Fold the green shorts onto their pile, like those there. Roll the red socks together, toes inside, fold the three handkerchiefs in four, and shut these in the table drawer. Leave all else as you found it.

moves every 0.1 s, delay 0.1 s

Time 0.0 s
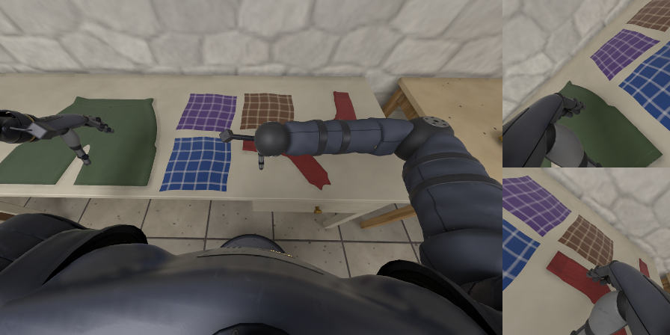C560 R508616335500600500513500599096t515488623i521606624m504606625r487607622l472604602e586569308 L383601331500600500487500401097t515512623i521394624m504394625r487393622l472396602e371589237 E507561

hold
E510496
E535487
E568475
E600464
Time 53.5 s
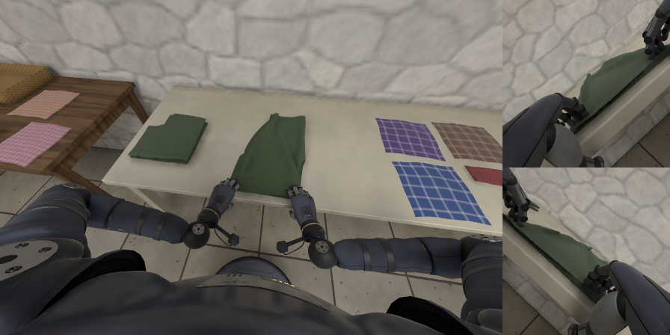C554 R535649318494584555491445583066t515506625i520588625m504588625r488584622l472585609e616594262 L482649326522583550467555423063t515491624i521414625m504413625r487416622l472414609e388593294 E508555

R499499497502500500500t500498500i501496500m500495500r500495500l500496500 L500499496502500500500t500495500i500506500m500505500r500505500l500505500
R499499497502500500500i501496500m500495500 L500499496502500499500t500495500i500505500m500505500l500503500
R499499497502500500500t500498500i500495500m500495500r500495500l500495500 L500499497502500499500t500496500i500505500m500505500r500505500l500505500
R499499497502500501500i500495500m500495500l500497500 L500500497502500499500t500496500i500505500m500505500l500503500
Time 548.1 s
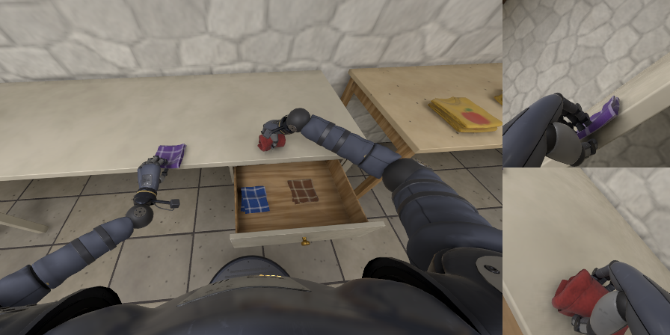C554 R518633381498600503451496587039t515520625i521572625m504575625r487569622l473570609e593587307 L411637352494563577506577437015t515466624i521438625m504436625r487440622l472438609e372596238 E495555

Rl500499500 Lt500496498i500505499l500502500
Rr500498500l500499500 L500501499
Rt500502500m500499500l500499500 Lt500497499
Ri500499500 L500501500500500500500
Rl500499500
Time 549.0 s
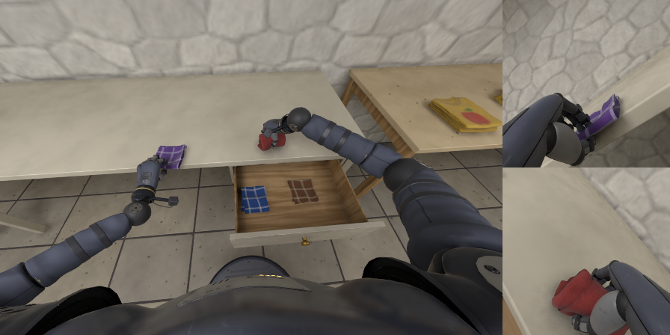C554 R518631381498600505450495587036t515521625i521570625m504573625r487567622l472568609e594586306 L411636352494571570506571429009t515462622i521441624m504437624r487442622l472440609e370593239 E495555

R501490500503500502500t500502500i500499500m500499500r500499500 Lt500499500
R501489500 L500498500t500497500i500502500r500501500
R501490499502500501500r500499500l500499500 Lt500496500m500501500l500501500
R500490499503500501500i500499500m500499500r500498500 Lt501495498i500503499m500502499r500501500
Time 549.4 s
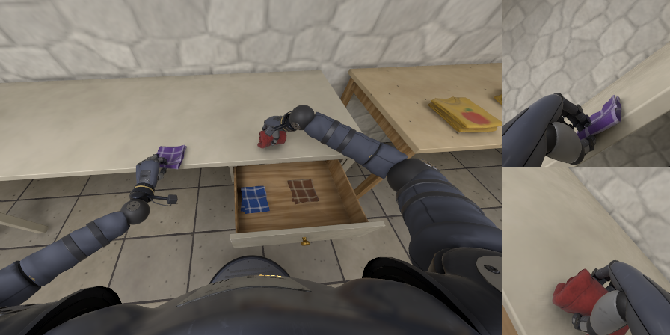C554 R518626381495600508451491586034t516522625i521570625m504572625r487566622l472568609e595585306 L411635352494570571506571430006t515461623i521443625m504438625r487443622l472440609e370593239 E495555

R500491499503501502500t500502499l500499500 L500494501499500500500t500499500i500502500m500502500r500502500l500502500
R501490499i500499500 L499485502496500500500t500499500
R501490499502501501500m500499500 L499478503494500499500t500499500
R501490499503501501500 L500478502493500499500t500497499i500502499m500501500r500501500l501501500
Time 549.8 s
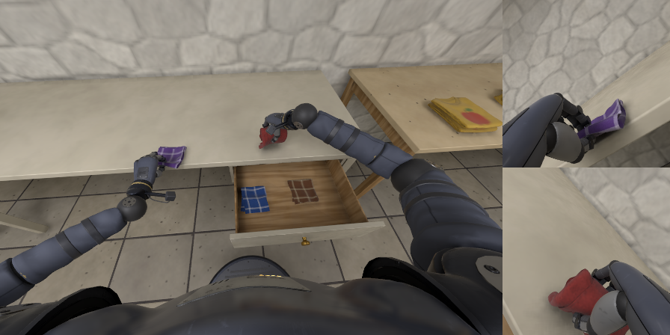C554 R518622380494599512452486587032t516524624i521569625m504571625r487565622l472567609e597585305 L411630353495574567507567426004t515460623i521444625m504440625r487444622l472442609e368588241 E495555

R501490498503501502500 L501479500492500499500t501495499i500503499m500502500r500501500
R501490497502501502500 L501480499492500500500t501495499i499503499l500501500
R502490497502501501500 L500481499492500500500t501495498i499504499m500502499r500501500l500501500
R502490497502501501500 L500483499492500499500t501494498r500501500l500502500
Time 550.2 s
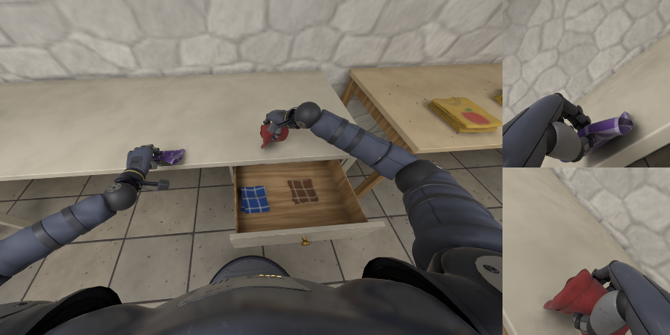C554 R519618380492598516454482587031t516524624i521569625m504570625r487565622l472567609e599585304 L411622352495581558507558419002t515459623i521444625m504441625r487445622l472443609e364580244 E495555

R502491497503501501500 L500484499492500499500r500501500
R501491497503501501500 L500485499491500499500
R502491497502501501500 L500485498491500499500
R502491497502501502500 L500486496492500499500
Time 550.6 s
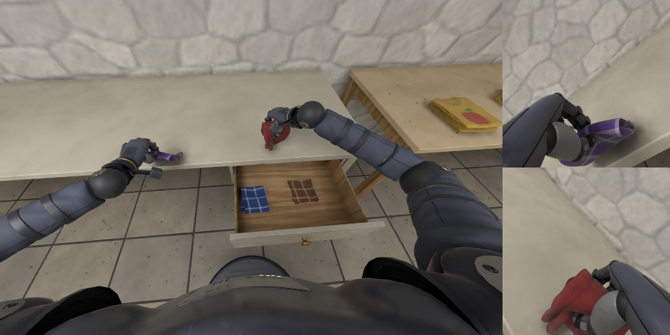C554 R519613378490598520455478587031t516524624i521569625m504570625r487565622l472567609e601584302 L411615352496588547508547412001t515458623i521444625m504441624r487446622l473445609e362574246 E495555

R502493497 L501486495492500499500
R501496498 L501487495492500499500
L500488495492500499500
L500489495492500499500
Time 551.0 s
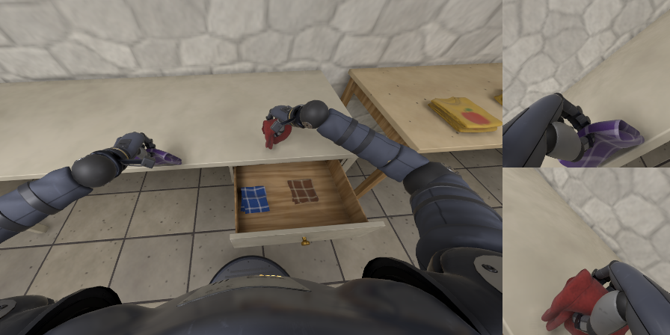C554 R520612378489597521456476587031t516524624i521569625m504570625r487565622l472567609e602584302 L411610349497593536508536407001t515458623i521444625m504441624r487446622l473445609e361570247 E495555

L501492496494501500500
L501496497497501500500
L500499499499500500500
hold
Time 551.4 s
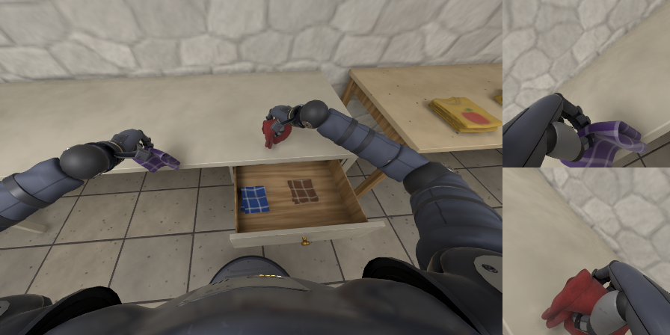C554 R520612378489597521456476587031t516524624i521569625m504570625r487565622l472567609e602584302 L411608347498595531508531405001t515458623i521444625m504441624r487446622l473445609e361568248 E495555

hold
hold
hold
hold
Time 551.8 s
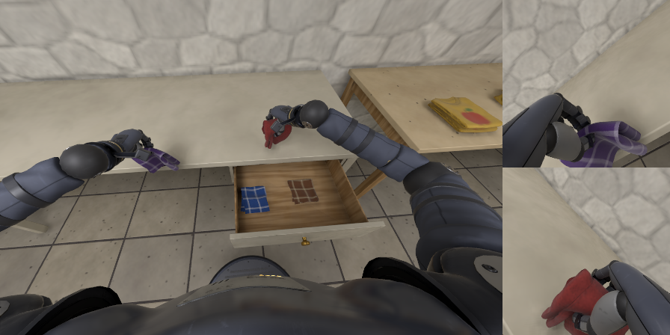C554 R520612378489597521456476587031t516524624i521569625m504570625r487565622l472567609e602584302 L411608348498595531508531405001t515458623i521444625m504441624r487446622l473445609e361568248 E495555

hold
hold
hold
hold
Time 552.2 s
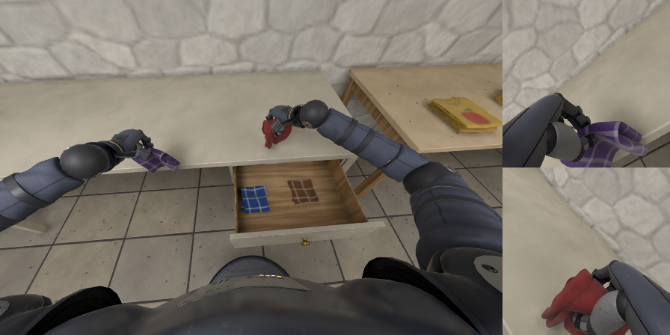C554 R520612378489597521456476587031t516524624i521569625m504570625r487565622l472567609e602584302 L411608348498595531508531405001t515458623i521444625m504441624r487446622l473445609e361568248 E495555

hold
hold
hold
hold
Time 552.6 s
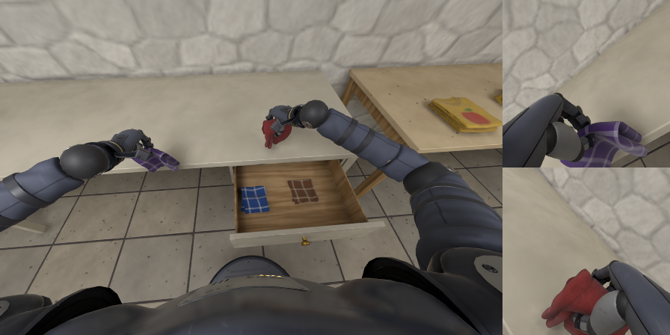C554 R520612378489597521456476587031t516524624i521569625m504570625r487565622l472567609e602584302 L411608348498595531508531405001t515458623i521444625m504441624r487446622l473445609e361568248 E495555

hold
hold
R510496493501502500500 L509500497498500500500
R521493486501504500500 L518500494497500500500e503506511
R526492484501505500500e523490483 L523499492496500500500
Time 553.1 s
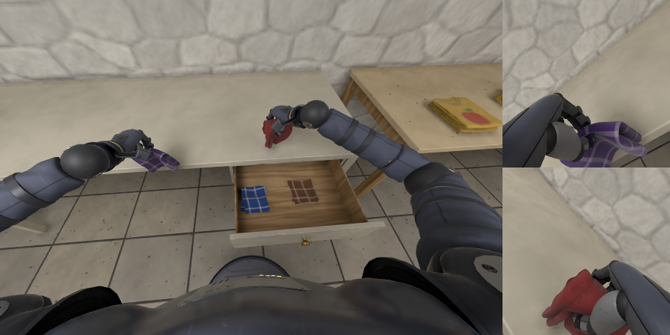C554 R523610376490597522458476587031t516524624i521569625m504570625r487565622l472567609e606583298 L414608347498596529508529405001t515458623i521444625m504441624r487446622l473445609e362570250 E495555

R526493484500505500500 L523499492496500500500
R525495484500505500500 L522500493496500499500
R525497485500505501500 L521501494496500499500
R526497485501504501500 L522501494495500500500
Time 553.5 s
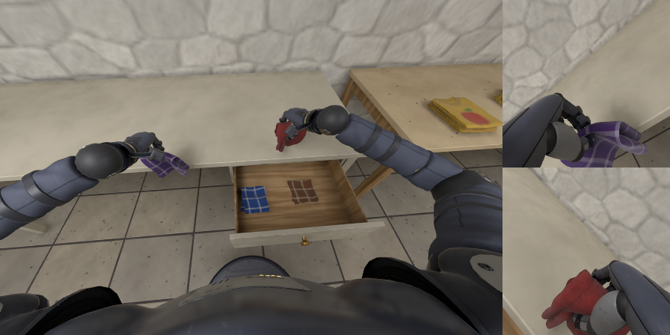C554 R534608369491597524465475590031t516524624i521569625m504570625r487565622l472567609e615579290 L423608343499597523508523403001t515458623i521444625m504441624r487446622l473445609e364575257 E495555

R527499485501504500500 L523501493495500500500
R528501486500504500500 L523501493496500500500
R526503486500504500500 L522501494496500500500
R526504485500504500500 L522501495496500499500
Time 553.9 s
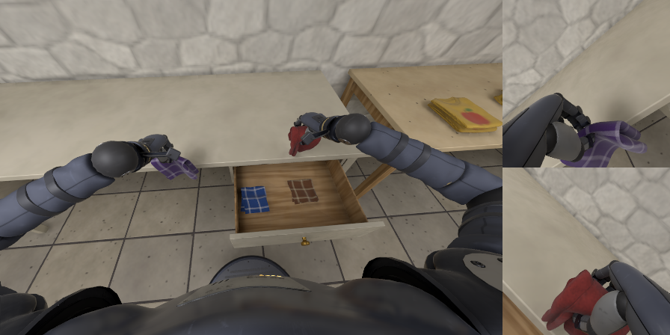C554 R546608363492596525471474592031t516524624i521569625m504570625r487565622l472567609e623574280 L433609340498599517508517402001t515458623i521444625m504441624r487446622l473445609e369580265 E495555

R526505486500503500500 L522502495496500499500
R527506486500503500500 L522502495496500500500
R526507486500504500500 L523501495496500500500
R526508487500504500500 L523502495496501500500
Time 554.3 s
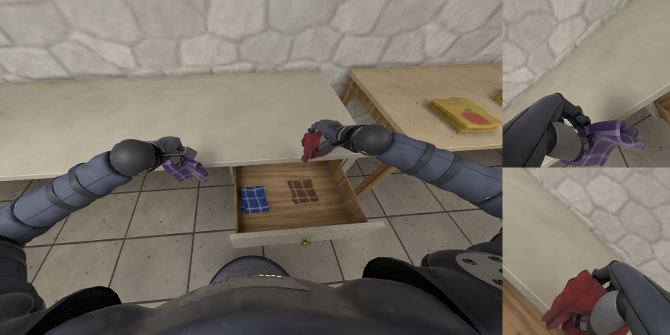C554 R556610357493596526475473593031t516524624i521569625m504570625r487565622l472567609e629568271 L442610338499599512508512401001t515458623i521444625m504441624r487446622l473445609e374584271 E495555

R526509488500504500500 L522502495497501500500
R526510489500504500500 L522502496497501500500
R526512490500504500500 L522502496497500500500
R526514492500504500500 L522503495497500500500e517506518
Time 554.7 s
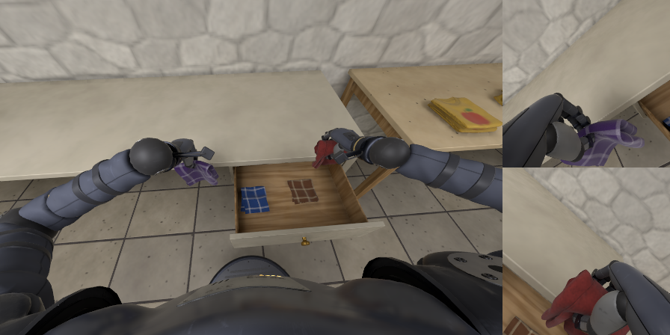C554 R568615351495596527481473594031t516524624i521569625m504570625r487565622l472567609e633557260 L453611335499600506507506400001t515458622i521444625m504441624r487446622l473445609e384590281 E495555

R525516494501504500500 L522503495497501499500e518505516
R523518496502504500500 L523503496496501499500e518506515
R521521498502503500500 L523503496497501500500
R519524499502503500500 L522504496497501500500
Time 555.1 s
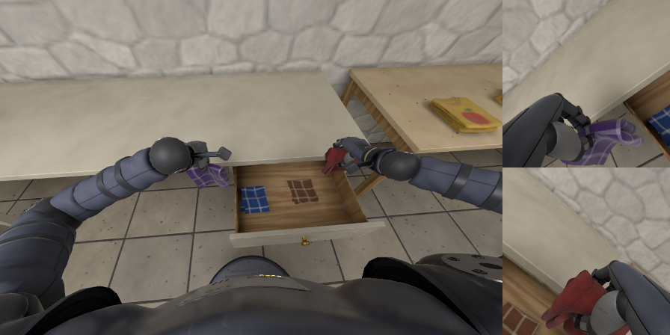C554 R579622349496596529487471595031t516524624i521569625m504570625r487565622l472567609e634552256 L463612333500600501506501400001t515458622i521444625m504441624r487446622l473445609e392592288 E495555

R517526499502502500500 L522504496497501500500
R513527499502502500500 L523504497497501500500
R512527499502502500500 L522504497497500499500
R509528499502502500500 L522504496497500499500
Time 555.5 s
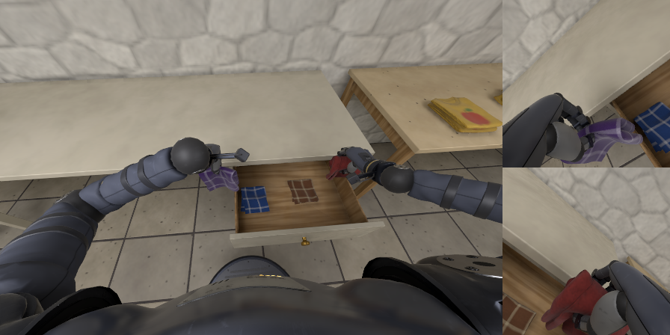C554 R586634348497595532490468594031t516524624i521569625m504570625r487565622l472567609e634556257 L473614331500600497505497400001t515458623i521444625m504441624r487446622l473445609e401595293 E495555

R505529499502502500500 L522505496497501500500
R502530501503502500500 L523505497497501500500e520501512
R501530502503501500500 L522504498497501500500e517496513
R500530504503500500500 L522504497497501500500e515491514
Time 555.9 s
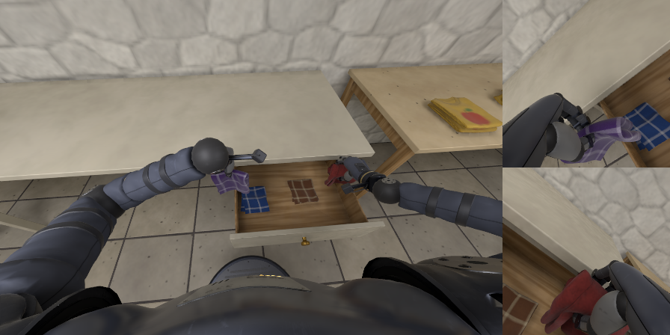C554 R588646349498593535493464593031t516524624i521569625m504570625r487565622l472567609e633565258 L482616329500600492504492400001t515458623i521444625m504441624r487446622l473445609e410595298 E495555

R499529505503500500500e493525506 L522505497497501499500e514489514
R499530506503500500500 L522505498497500499500e515488514
R499528507503500500500 L520504498497500500500e515489513
R500523503 L513502499e509493508
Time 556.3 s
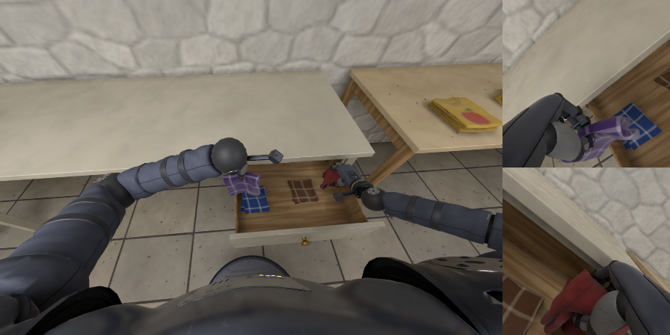C554 R588660351497592539492460592031t516524624i521569625m504570625r487565622l472567609e629577260 L492618328500599487504487401001t515458622i521444625m504441624r487446622l473445609e416591304 E495555

R500516499 Le502497503
R500511497
R500510495499500500500
R501509492497500500500 L500500500
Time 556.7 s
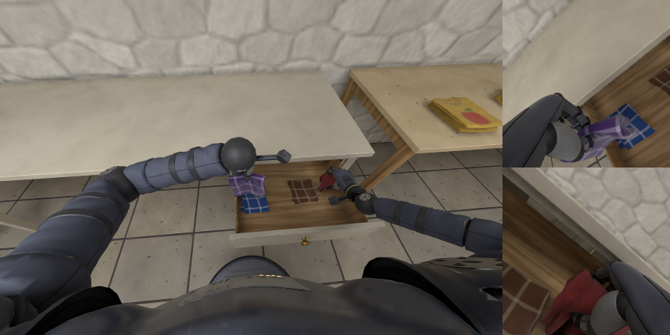C554 R588667351497592540492460591031t516524624i521569625m504570625r487565622l472567609e627581260 L494618328500599486503486401001t515458622i521444625m504441624r487446622l473445609e417590305 E495555

R501506489496500500500
R501504487496500500500
R501504487495500499500
R501504488494500499500
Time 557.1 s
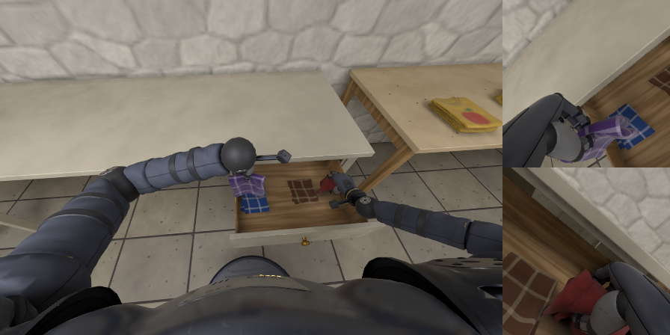C554 R588669346497594535492465593031t516524624i521569625m504570625r487564622l472567609e628579259 L494618328500599486503486401001t515458622i521444625m504441624r487446622l473445609e417590304 E495555

R501504490494500500500
R500503494496500500500
hold
R500500499
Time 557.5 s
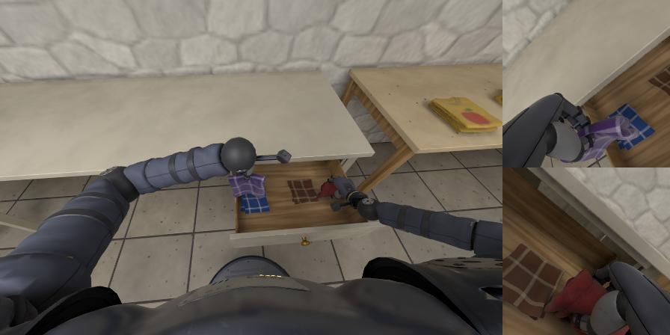C554 R588671342498596528492472596031t516524624i521569625m504570625r487564622l472567609e629578259 L494618328500599486503486401001t515458622i521444625m504441624r487446622l473445609e417590304 E495555

hold
hold
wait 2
L500499499
hold
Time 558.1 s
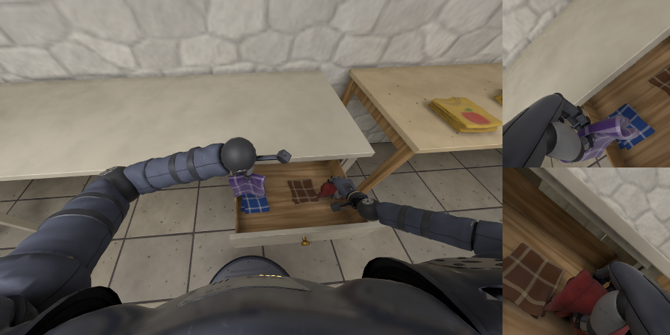C554 R588671342498596528492472596031t516524624i521569625m504570625r487564622l472567609e629578259 L494618328500599486503486401001t515458622i521444625m504441624r487446622l473445609e417590304 E495555

hold
L500500500
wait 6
R500501496498500500500
R501502491495500499500
R501503489494500499500
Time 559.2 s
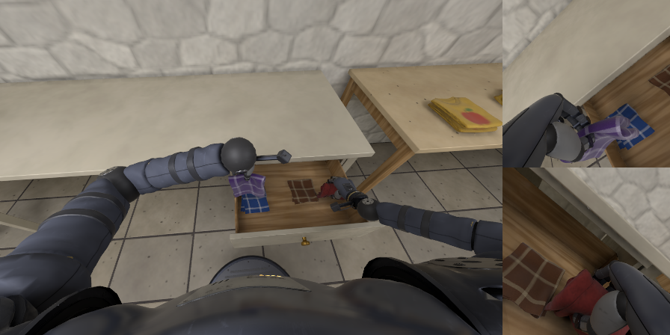C554 R588672341498597526492474596031t516524624i521569625m504570625r487564622l472567609e629577259 L494618328500599486503486401001t515458622i521444625m504441624r487446622l473445609e417590304 E495555

R501504489494500499500
R501505490493500499500
R501505491492500499500
R501506491492500500500
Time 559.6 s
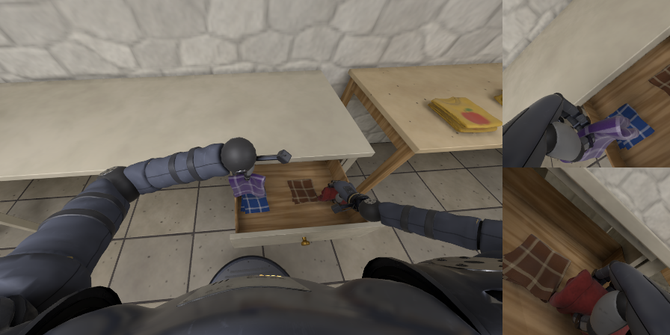C554 R589674336499599516492484598031t516524624i521569625m504570625r487564622l472567609e630574260 L494618328500599486503486401001t515458623i521444625m504441624r487446622l473445609e417590305 E495555

R501506491492500500500
R501507492491500499500
R500508493491500499500
R500509494493501499500
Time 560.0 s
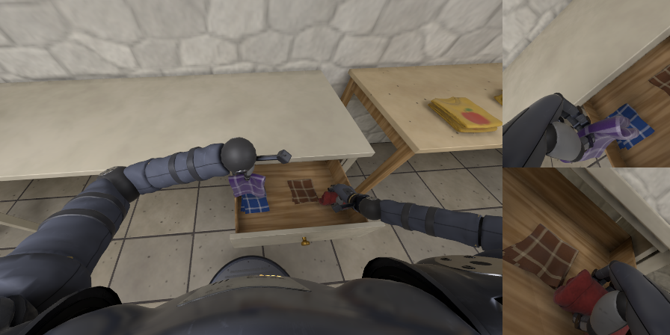C554 R589677332500600503492497600031t516524624i521569625m504570625r487564622l472567609e629574263 L494618328500599486503486401001t515458622i521444625m504441624r487446622l473445609e417590305 E495555

R500510495494502499500
R500511496495502500500
R500511497496502500500
hold
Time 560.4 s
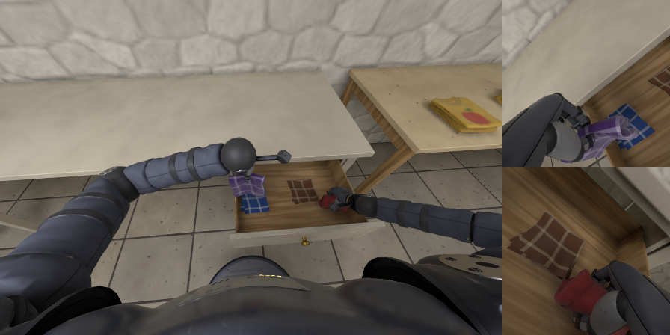C554 R589681329500600495495505600031t516524624i521569625m504570625r487564622l472567609e628576264 L494618328500599486503486401001t515458622i521444625m504441624r487446622l473445609e417590305 E495555

R500502500499500500500
hold
hold
hold
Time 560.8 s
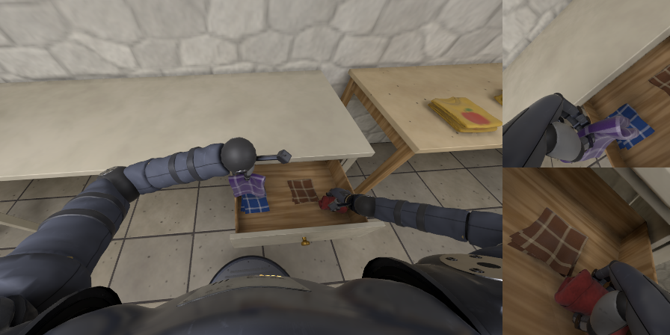C554 R589682329500600493495507600031t516524624i521569625m504570625r487564622l472567609e628576265 L494618328500599486503486401001t515458622i521444625m504441624r487446622l473445609e417590304 E495555

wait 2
Rt499500500r500501500l500501500
Rt499498500i500502500m500502500r500505500l500505500
Rt499493500i500508500m500506500r500510500l500512500
Rt500496500i500505500m500504500l500509500
Rt500492500i500508500m500507500r500511500l501510500
R500500500501500500500t500497500i500503500m500503500r500505500l500504500
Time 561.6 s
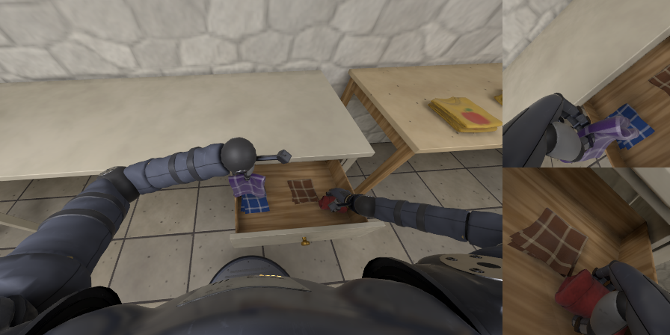C554 R589682329500600493495507600042t515519624i521575626m504575625r487574622l472577610e628576265 L494618328500599486503486401001t515458622i521444625m504441624r487446622l473445609e417590304 E495555

Rt500493500i500507500m500507500r500508500l500506500
Rt500497500i500503500m500503500r500503500l500503500
R500499500t500493500i500506500m500506500r500506499l501503500
Rt500497500i500503500m500503500r500503499l500503500
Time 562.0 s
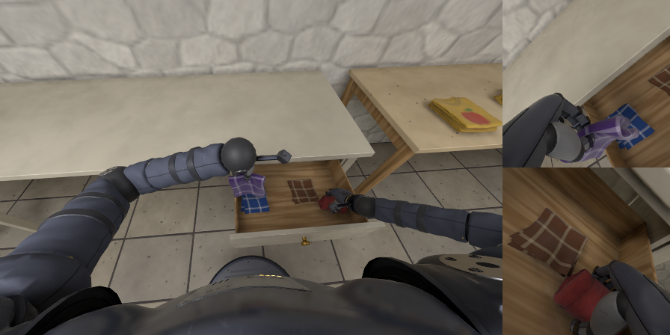C554 R589683329500600494495506600054t515512624i521581626m504582625r487582622l472584610e628576265 L494618328500599486503486401001t515458622i521444625m504441624r487446622l473445609e417590305 E495555

Rt500494500i500506500m500506500r500506500l500504500
R500499500501500500500t500497500i500503500m500503500r500503500l500504499
Rt500494500i500506500m500506500r500506500l500505498
R500500500t500497500i500503500m500503500r500503500l500503499
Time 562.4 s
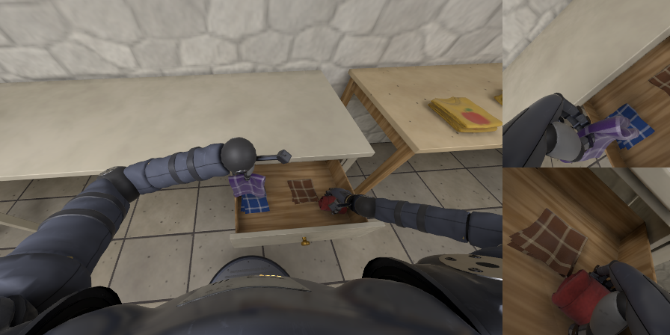C554 R590682329500600495495505600066t515506624i521587626m504587625r487588622l473588609e628576264 L494618328500599486503486401001t515458622i521444625m504441624r487446622l473445609e417590304 E495555

Rt500494500i500506500m500506500r500506500l500507498
Rt500496500i500503500m500503500r500503500
R499499500501500500500t500494500i500505500m500505500r500505500l500506497
Rl499505498
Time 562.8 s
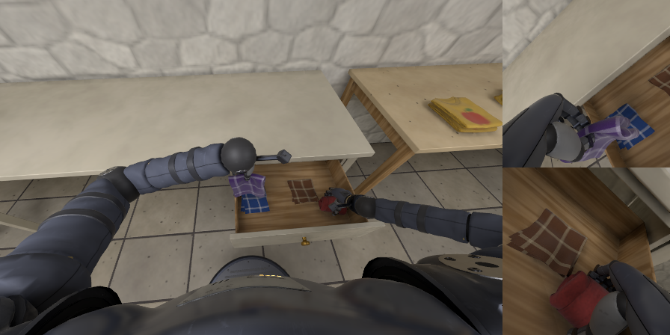C554 R590682329500600495495505600078t515500624i521593626m504593625r487593622l473593608e628576264 L494618328500599486503486401001t515458622i521444625m504441624r487446622l473445609e417590304 E495555

R500500500t500495500i500505500m500505500r500505500l499506497
Ri500504500m500504500r500504500
R500500500t500496500i500505500m500505500r500505500l499505497
Rt500497500m500504500r500504500
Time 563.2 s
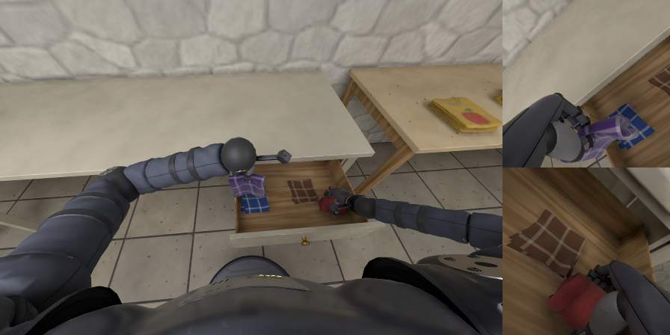C554 R589682329500600496495504600090t515495624i521599626m504599625r487599622l473596606e628576264 L494618328500599486503486401001t515458622i521444625m504441624r487446622l473445609e417590304 E495555

Rt500496499i500504499m500505500r500505500l499506497
R500498500501500500500t501497499m500504500l499506497
R500492501t501497499
R500485501i500502500m500502500r500502500l500504498
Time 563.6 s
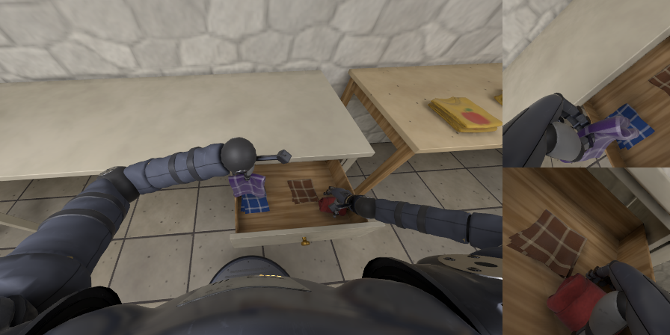C554 R589681329500600496495504600096t515490623i521604625m504604625r487605622l472601604e629575264 L494618328500599486503486401001t515458622i521444625m504441624r487446622l473445609e417590304 E495555

R500481501t500498500
R500481501i500502499l500502499
R500482502m500501500
R500482502501500500500
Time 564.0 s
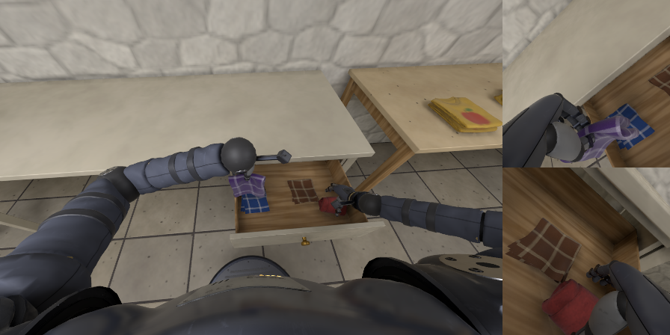C554 R590674330500600497495503600096t515488623i521605624m504606625r487607622l472604602e631570263 L494618328500599486503486401001t515458622i521444625m504441624r487446622l473445609e417590305 E495555

R500482502
R499482502501500500500
R500481502502500500500
R500483501502500500500
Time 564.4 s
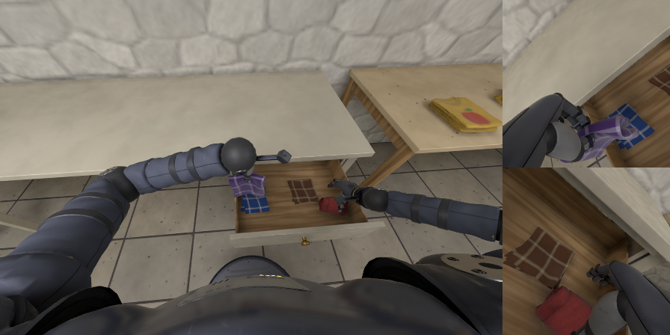C554 R589666331500600498495502600096t515488623i521606624m504606626r487607622l472605602e632565261 L494618328500599486503486401001t515458623i521444625m504441624r487446622l473445609e417590304 E495555

R500490501
hold
R500499500
hold
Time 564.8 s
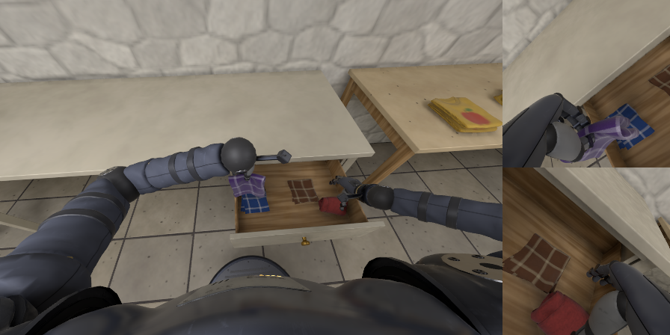C554 R589662331500600500495500600096t515488623i521606624m504606626r487607622l472605602e632563260 L494618328500599486503486401001t515458622i521444625m504441624r487446622l473445609e417590304 E495555

R500498500t500501501i500498501m500498500r501499500l500499501
R501489500502500500500
R503479499504500500500t500503501i500497501m500497500r500497500l500498501
R504475498504500500500
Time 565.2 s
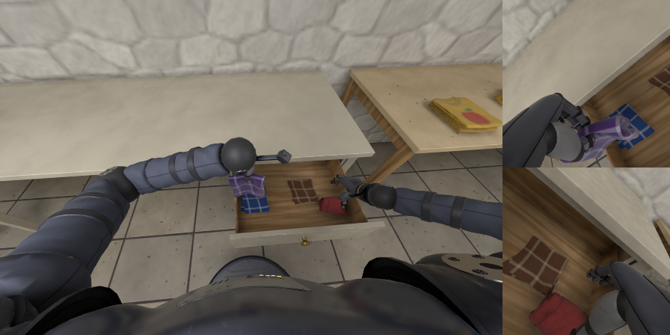C554 R590657331500600503495497600096t515489623i521604625m504604625r488605622l472603603e633560258 L494618328500599486503486401001t515458622i521444625m504441624r487446622l473445609e417590304 E495555

R504474498504500501500t500503501i500497501m500497500r500497500l500499501
R505474498505500501500t500505501i500497501m500499500r500498500l500498501
R505474497505500500500t500503500i500496500m500497500r500497500l501500500 L501500500
R503474496505500500500t500502501i500499500m500499500r500497500l500498501 L507502498499501500500e504495504
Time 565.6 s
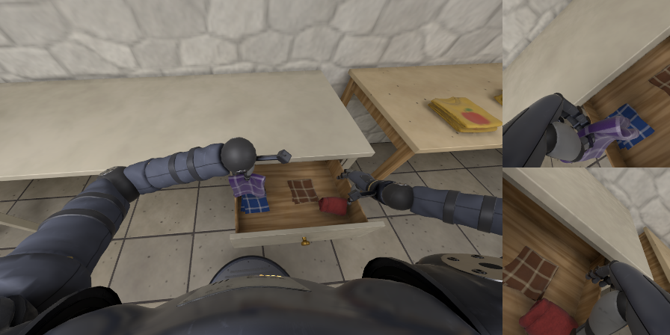C554 R592646331500600510495490599091t515495625i521599626m504602625r487601622l472600605e635551254 L494618328500599486503486401001t515458622i521444625m504441624r487446622l473445609e417590305 E495555

R503475495506500501500t500506501i500497500m500498500r500495500l500497501 L513504497498501500500e508490508
R503478493507500501500t500503500i500497500m500495500r500496500l500497502 L516505497498501500500e511492508
R503482492509500501500r500495500l500500501 L517506496497502500500e512493508
R502485488510500500500t500501499i500497500m500495500l500498501 L517506496e512490509
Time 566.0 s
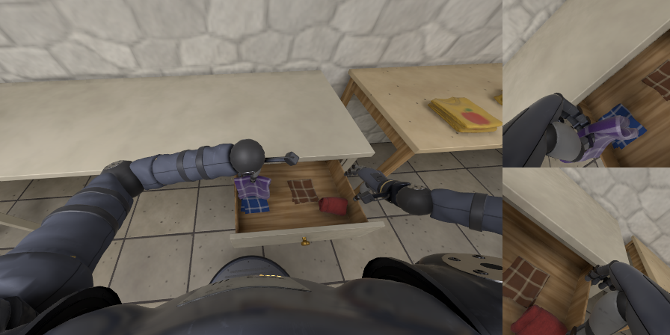C554 R593636328499598521495479598083t516498625i521596626m504597625r488596622l472598606e635542248 L501620326500599483501483401001t515458623i521444625m504441624r487446622l473445609e422586308 E495555

R501488484510500500500t499502500i500497500m500495500r500496500l500498501e499489483 L516506496498501499500e511489508
R501489481511500501500t499503500i500497500m500495500l500496502 L515507496497501499500e512494505
R502490478511499501500t500504500i500497500m500495500r500496500l500496501 L515507496498502500500
R502492475510499501500i500497500 L516508495498502500500
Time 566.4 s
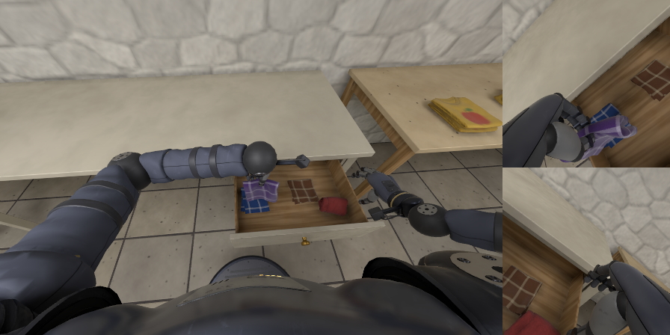C554 R594631321499593536495464593075t515502625i521592626m504591625r488591622l473592608e634536241 L508623324500598480499480402001t515458622i521444625m504441624r487446622l473445609e427584310 E495555

R502493474510499501500t500503500i500497500m500496500r500496500l500497501 L515509495498501500500
R502494473510499501500t500503500i500497500 L514509496497501500500
R502495473510499501500t500503500i500497500m500496500r500496500l500497501 L514509496497501500500
R502497474511500501500t500503500i500497500 L515509495497501500500
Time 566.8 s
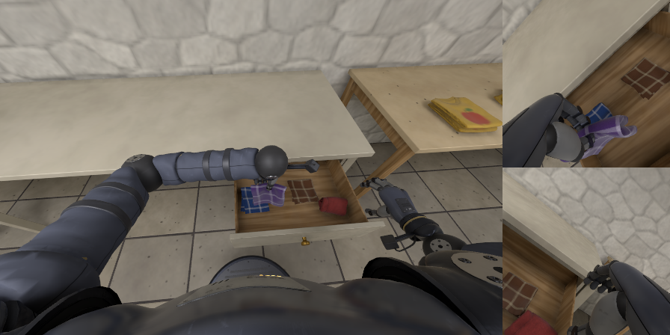C554 R595628310497587550495450586067t515505625i521588626m504586625r488587622l473589609e633533237 L514627322499597476497475403001t515458622i521444625m504441624r487446622l473445609e434586310 E495555

R502499475511500500500t500503500i500497500m500495500r500495500l500495500 L514510495497501500500
R501501474509499500500t500503500i500497500 L514510495497501500500
R500503474508499501500t500503500i500497500m500495500r500495500l500496500 L514510495497500500500
R498505473508499501500t500503500i500497500 L513511495497500500500
